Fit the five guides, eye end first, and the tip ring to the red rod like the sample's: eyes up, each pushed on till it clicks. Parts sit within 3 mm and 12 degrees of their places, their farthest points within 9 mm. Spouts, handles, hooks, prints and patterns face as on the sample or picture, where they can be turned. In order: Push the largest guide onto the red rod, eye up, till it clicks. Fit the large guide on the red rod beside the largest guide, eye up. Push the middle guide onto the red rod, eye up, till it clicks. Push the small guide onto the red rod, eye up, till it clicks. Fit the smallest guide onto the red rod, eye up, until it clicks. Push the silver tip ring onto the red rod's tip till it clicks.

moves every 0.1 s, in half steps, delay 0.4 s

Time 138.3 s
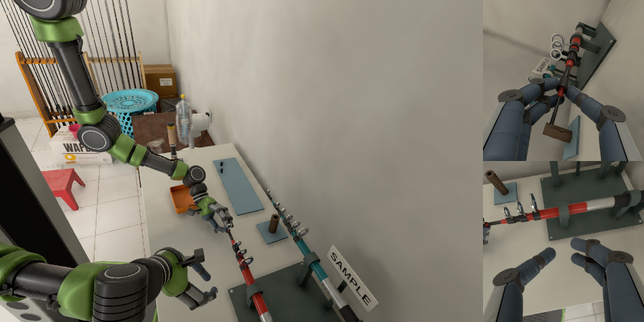C537 R491641316561578516528498404020t500481645i512518646m488517647e378606309 L502665375566491425487596476003t500510645i512486646m488495645e395607417

L505498487
L506498480
L508498477
L508496477
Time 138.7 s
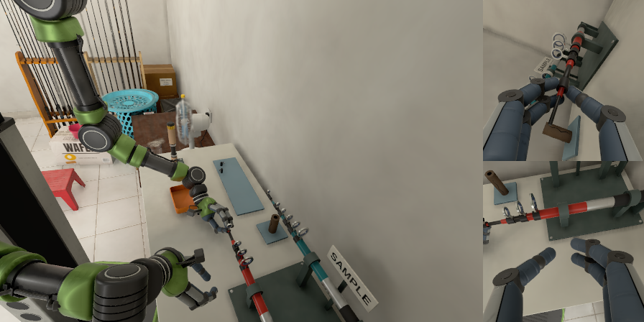C537 R491641316561578516528498404020t500481645i512518646m488517647e378606309 L502665375566488426487596474004t500511646i512486646m488494645e395607417

L508494481m500499501
L505492487t500498499i500505498m500498501
L502492492
L502492496t500497499
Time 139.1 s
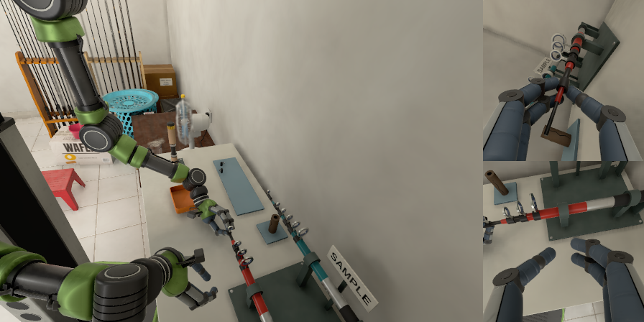C537 R491641316561578516528498404020t500481645i512518646m488517647e378606309 L503665372566488426487595473004t500511646i512486647m488494645e396607417

L502494496t500495499
L503494495t500494498m500501500
Li500504499
Lt500493497i500505498m500502499
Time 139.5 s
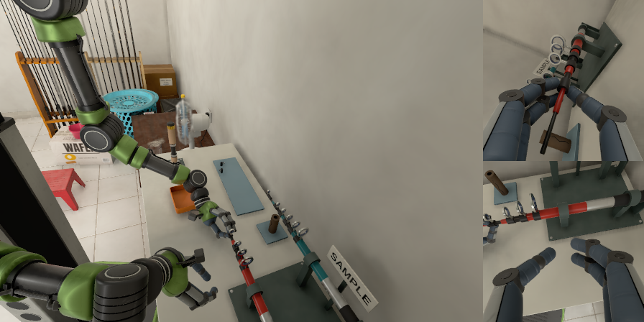C537 R491641316561578516528498404020t500481645i512518646m488517647e378606309 L504665370566488426487595473005t500512646i512487646m488493646e397607416

hold
Lt500493497
hold
hold
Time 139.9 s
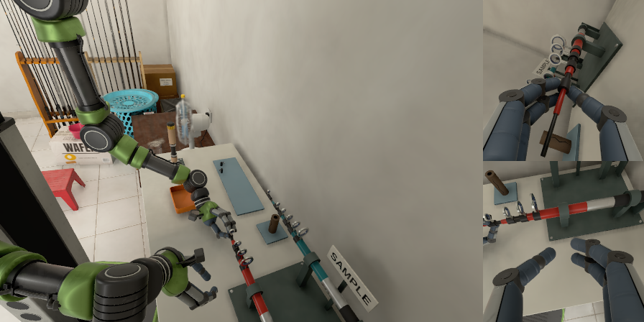C537 R491641316561578516528498404020t500481645i512518646m488517647e378606309 L504664370566488426487595473005t500512646i512487646m488493646e397607416

L502494496
L504494497t500494498i500504499
L505494496m500499500
L505494496i500503499
L506494494
hold
L506494497t500495498
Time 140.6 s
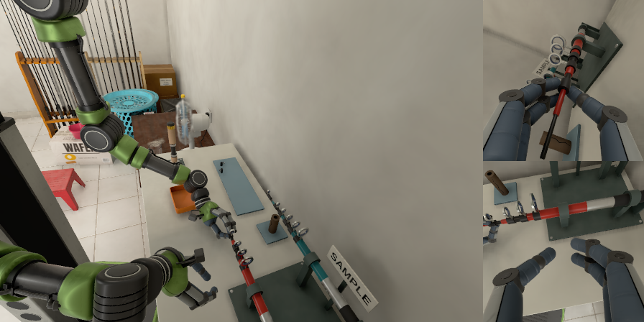C537 R491641316561578516528498404020t500481645i512518646m488517647e378606309 L504664370566488426487595473004t500512646i512488646m488494645e397607416

hold
hold
hold
L501496498499498497500t500492497m500501500
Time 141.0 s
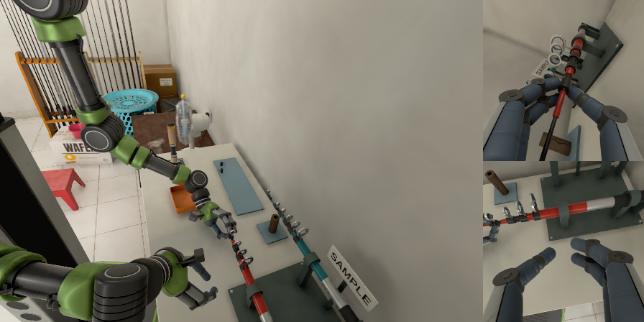C537 R491641316561578516528498404020t500481645i512518646m488517647e378606309 L505664369566488426487596473005t500512646i512488646m488493645e398607416

L502496496501498494500t500486494i500508497m500505498
L503496495502500488500t500480491i500513496m500510496
L504498493503500486500t500480491i500513495m500510496
L504496493504500484500i500514495
L504494488504500484500t500483492m500503499
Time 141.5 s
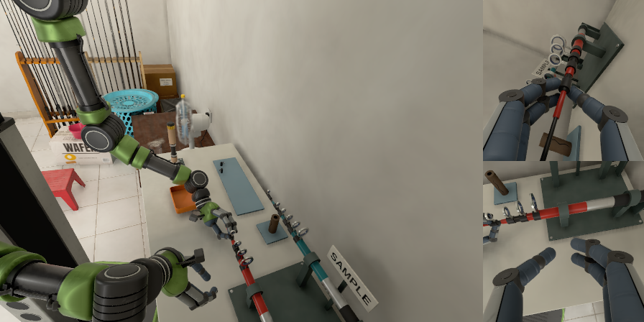C537 R491641316561578516528498404020t500481645i512518646m488517647e378606309 L505664369566488426487596473005t500513646i512488645m488493645e398607416

L506494485t500485493i500513495m500500499
L508494481t500487494i500512496m500499500
L510494476502500496500t500488495i500511496
L510494476m500499501
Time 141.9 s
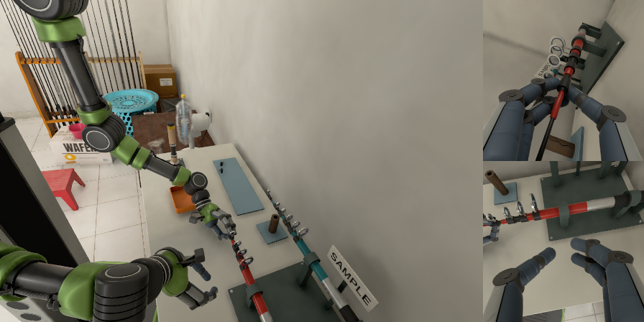C537 R491641316561578516528498404020t500481645i512518646m488517647e378606309 L505665369565485426493596475000t500510645i512487646m488501642e399607416

L509494480
L509494480m500501500
L509494480t500486494i500513496m500502499
Lt500485493
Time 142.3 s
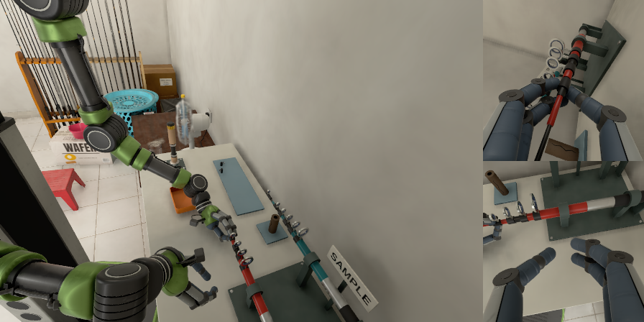C537 R491641316561578516528498404020t500481645i512518646m488517647e378606309 L506665367565483426498597476000t500510645i512487646m488500642e400607416

Lt500484492
Lm500502499
Lt500484492i500515496m500503498
Lt500483492
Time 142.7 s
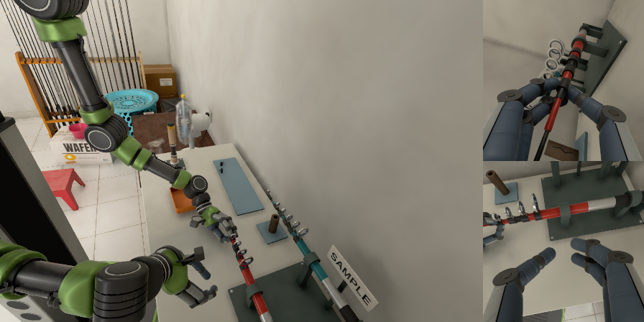C537 R491641317561578516528498404020t500481645i512518646m488517647e378606309 L506665366565482426498597476000t500510645i512486645m488500643e401607416

Lt500481490i500518494m500505497
L509492480t500480489i500519494m500506497
L510492476t500479489
L511492474t500479488i500520493m500506497
L513492471m500506497
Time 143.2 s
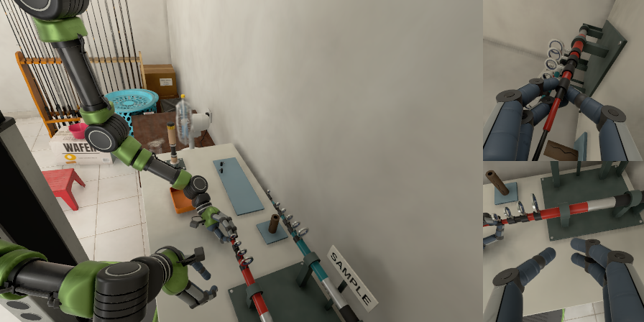C537 R491641316561578516528498404020t500481645i512518646m488517647e379606309 L506665366565482426498597475000t500509644i512486645m488501641e401607416

hold
L513490471t500477487i500522493m500507496
Lt500476486i500523492m500508495
hold
Li500524492
Lm500508496
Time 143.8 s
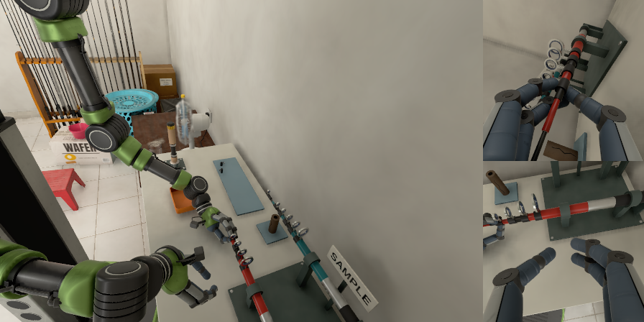C537 R491641317561578516528498404020t500481645i512518646m488517647e379606309 L506665366565482426498597475000t500508643i512485644m488502641e401607416

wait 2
L513490471
L514490469501500498500
L515492467
L517492464499500497500
L517492464499502497500
L517492464499502497500
hold
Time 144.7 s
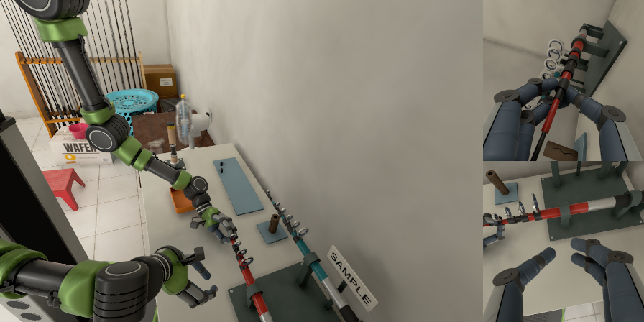C537 R491641316561578516528498404020t500481645i512518646m488517647e379606309 L506665365565482426499597475000t500508643i512485644m488503641e402607416

hold
hold
hold
L513490471
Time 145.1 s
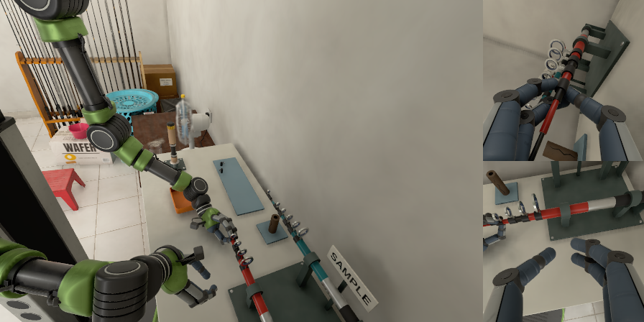C537 R491641317561578516528498404020t500481645i512518646m488517647e379606309 L506665365565479427500596473000t500508643i512485643m488503641e403606415

L509490478503502499500
L504490488504502500500
L501490498504502500500
L498490504504502500500
L496490507504500500500
hold
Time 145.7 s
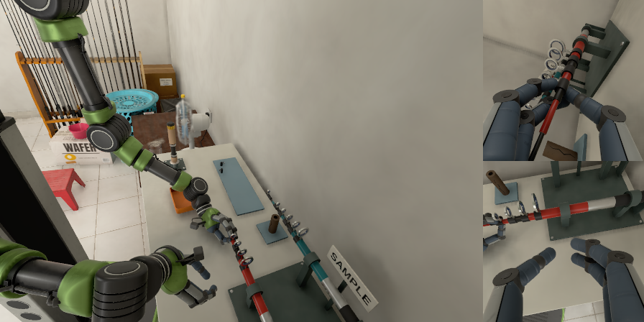C537 R491641316561578516528498404020t500481645i512518646m488517647e379606309 L506665365565480427499596473000t500508643i512484643m488503641e403606415

L496492503502500501500i500522492m500506497
Lt500477487i500520492m500505497
Lt500479489i500517493m500503498
Lt500481490i500515494m500501499
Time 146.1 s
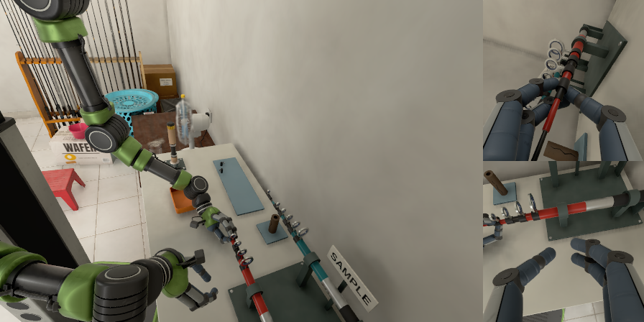C537 R491641315561578516528498404020t500481645i512518646m488517647e378606309 L506665366564482426499597475000t500509644i512486645m488503641e401607416

Lt500483492i500513495m500499500
Lt500491496i500507498m500501500
Lt500499500i500501500m500501500
Lt500501500i500499500m500500499
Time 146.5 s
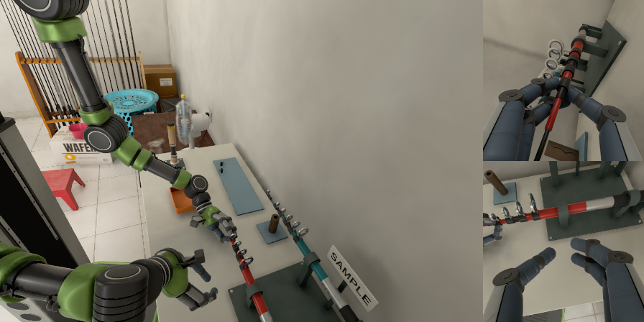C537 R491641315561578516528498404020t500481645i512518646m488517647e378606309 L506665366564483425498597476000t500509644i512487646m488503641e400607416

Lt500501499i500497500m500498500
Lt500501499i500495500m500496500
Lt500504499i500494500m500487503
Lt500505499i500497500m500485504
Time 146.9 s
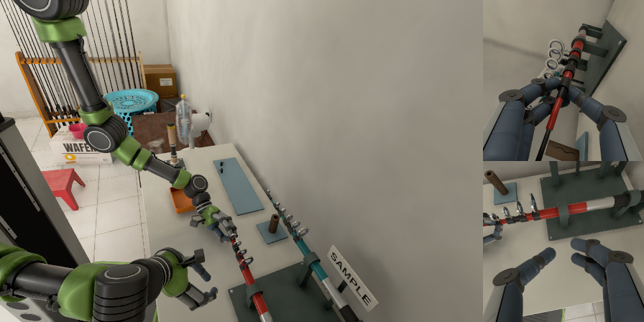C537 R491641316561578516528498404020t500481645i512518646m488517647e378606309 L506664366564483426498597476000t500511645i512487646m488502642e400607416

Lt500505500m500486504
Lt500503500m500490503
Lm500494502
Lm500496501
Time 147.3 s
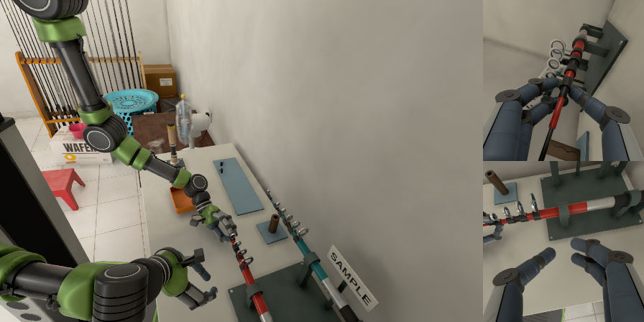C537 R491641316561578516528498404020t500481645i512518646m488517647e378606309 L506664367565483426498597476008t500516645i512483646m488498642e400607416

hold
L499498502
L498498504
L494498508
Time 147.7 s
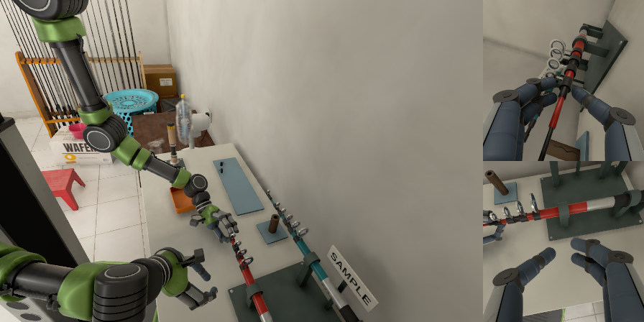C537 R491641316561578516528498404020t500481645i512518646m488517647e378606309 L506664367565483426498597476020t500520645i512482646m488484646e400607416

L487498511
L475496514
L460494511
L451494515498496504500
L448490525498492508500
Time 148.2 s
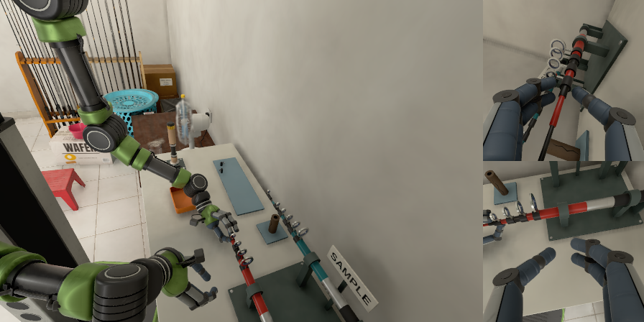C537 R491641316561578516528498404020t500481645i512518646m488517647e378606309 L505664367565483426498597476021t500520645i512482646m488482646e400607416

L454488544496484516500
L464484567493476526500
L472484583492470532500
L478482593492466536500
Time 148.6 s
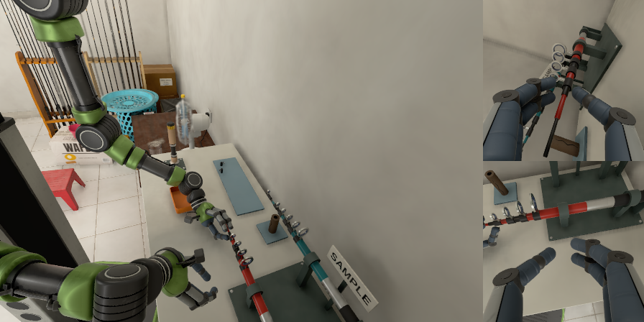C537 R491641316561578516528498404020t500481645i512518646m488517647e378606309 L500664369565483426498597476021t500520645i512482646m488482646e394607416

L480482593491466538500
L482482594491464538500
L482484594491464538500
L483484593491464538500
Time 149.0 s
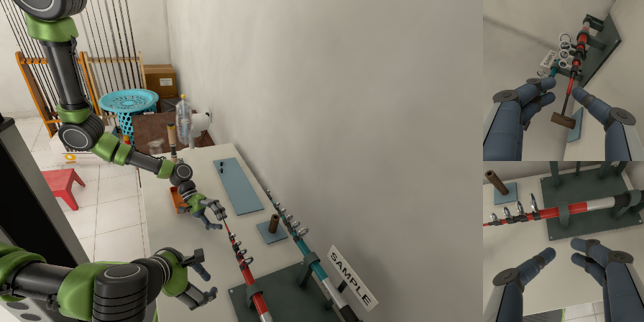C537 R491641316561578516528498404020t500481645i512518646m488517647e378606309 L495662380576491435487595472021t500520645i512482646m488482646e382607416

L483484593491464538500
L484486591491464538500
L484488589491464538500
L488488586491464538500
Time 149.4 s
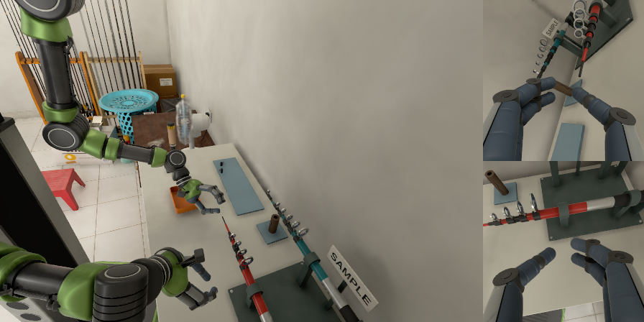C537 R491641316561578516528498404020t500481645i512518646m488517647e379606309 L492659395587506451474589464021t500520645i512482646m488482646e372605413

L489490585491464538500
L489490585491464538500
L490492583491464538500
L491494581491464538500
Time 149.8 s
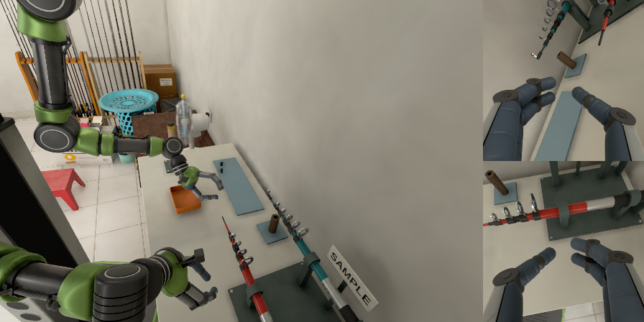C537 R491641316561578516528498404020t500481645i512518646m488517647e379606309 L490658410592524468463581454021t500520645i512482646m488482646e368604408

L493496578491464538500
L494498576491464538500
L495498574491464538500
L497500573491464538500
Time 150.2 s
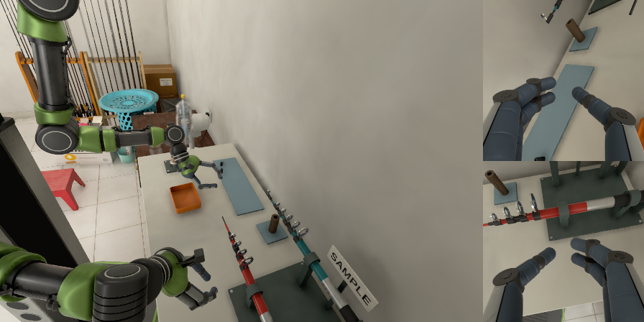C537 R491641316561578516528498404020t500481645i512518646m488517647e379606309 L489657424589542485457569442021t500520645i512482646m488482646e370604406

L497502571493466539500
L498504567493466539500
L498504567493466539500
L499506565491464538500
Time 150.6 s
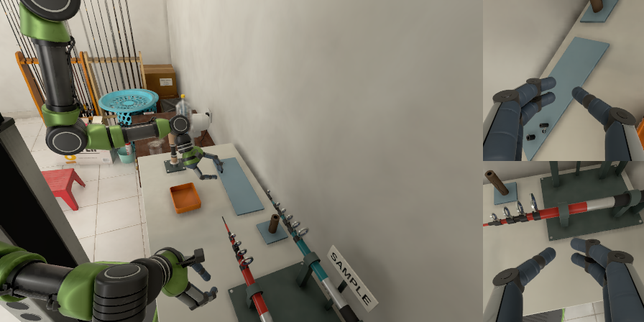C537 R491641316561578516528498404020t500481645i512518646m488517647e379606309 L488657437580560499457557430021t500520645i512482646m488482646e375605407

L501508562491464538500
L502510560491464538500
L503512558491466538500
L503512558491466538500
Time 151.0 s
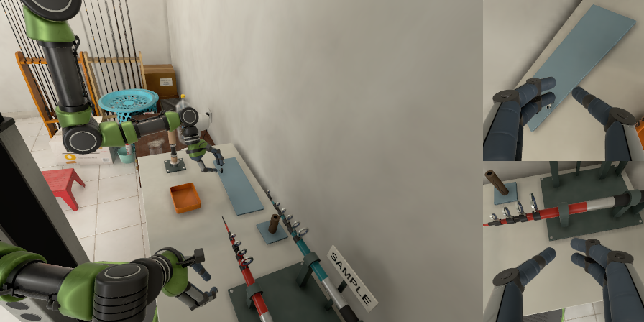C537 R491641316561578516528498404020t500481645i512518646m488517647e379606309 L487658448565576510460545420021t500520645i512482646m488482646e383607412

L503514558493466539500
L504514556493464539500
L507516556491464538500
L508516554491464538500
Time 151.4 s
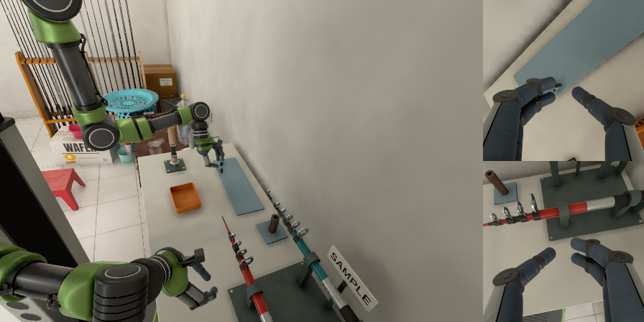C537 R491641316561578516528498404020t500481645i512518646m488517647e379606309 L487661458545588516468533411021t500520645i512482646m488482646e393607418

L507518551490466540500
L507518551490466540500
L506520548492468536500
L506526544494470533500
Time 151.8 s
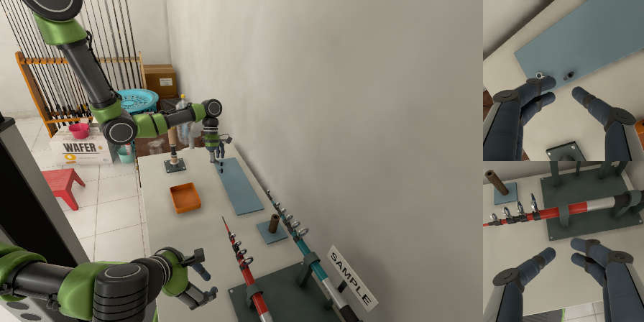C537 R491641316561578516528498404020t500481645i512518646m488517647e378606309 L488664467521596518480523405021t500520645i512482646m488482646e405606426

L504528531496478525500
L501526519497486514500
L498520508499492506500
hold
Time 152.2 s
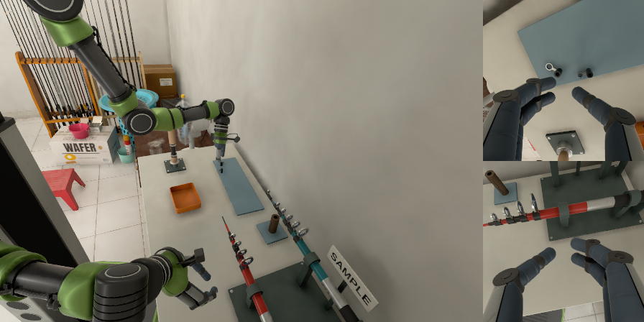C537 R491641316561578516528498404020t500481645i512518646m488517647e378606309 L489667475497599515495515401021t500520645i512482646m488482646e419601435

hold
hold
hold
hold
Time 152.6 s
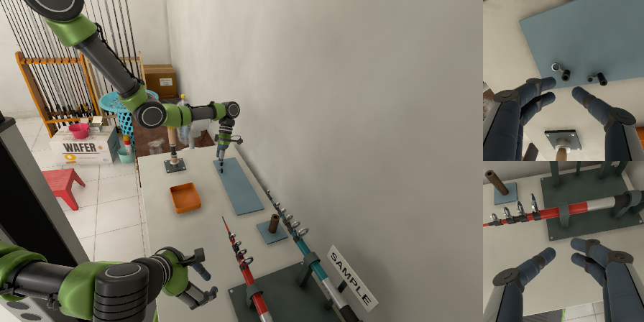C537 R491641316561578516528498404020t500481645i512518646m488517647e378606309 L489671479487598513502513401021t500520645i512482646m488482646e426597441

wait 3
L499500497500504500500
L502506496500508500500
L504514497500510500500
L504520497500512500500
L501524498
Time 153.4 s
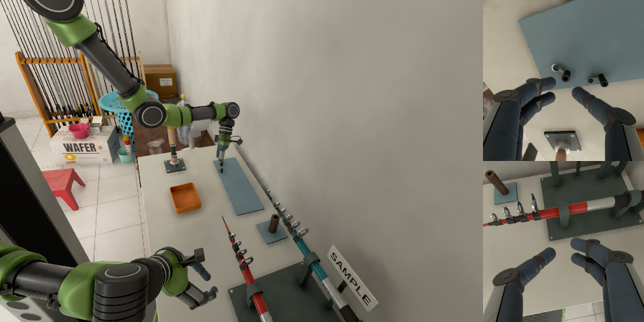C537 R491641316561578516528498404020t500481645i512518646m488517647e378606309 L489672479487598513502513401021t500520645i512482646m488482646e426597441

L499524497500506500500t500497500i500503500m500504500
L498518499i500504500
L498512499500502500500t500496500m500504500
L498506499t500496500i500504500m500505500
